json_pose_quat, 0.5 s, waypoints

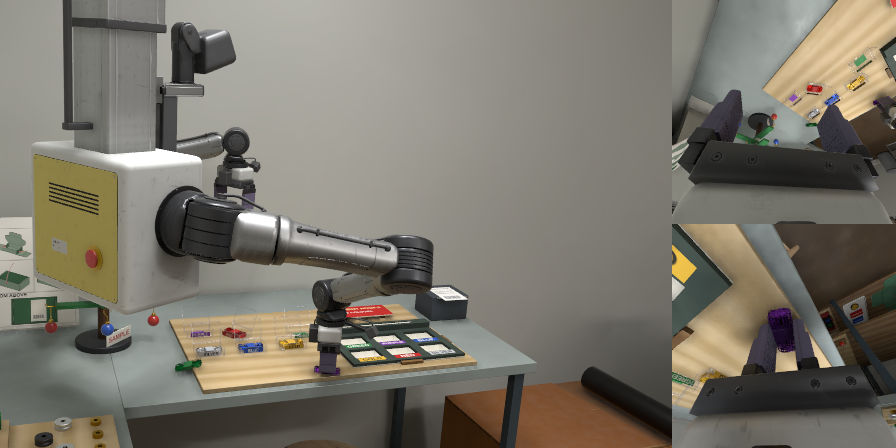R 457 -188 792, 0 0 -100, -80 -60 1, 24. L 585 272 1085, 0 0 -100, 0 -100 0, 94. Base. Camera -846 -1172 1493, 78 59 -22, 61 -79 7
{"right": {"position": [0.457, -0.188, 0.792], "rotation": [0.003, 0.895, -0.447, -0.001], "gripper": 0.024}, "left": {"position": [0.585, 0.272, 1.085], "rotation": [0.000, 1.000, 0.000, 0.000], "gripper": 0.094}, "base": [0.000, 0.000, 0.000]}

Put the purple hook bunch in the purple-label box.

{"right": {"position": [0.456, -0.176, 0.850], "rotation": [0.003, 0.902, -0.431, -0.001], "gripper": 0.021}}
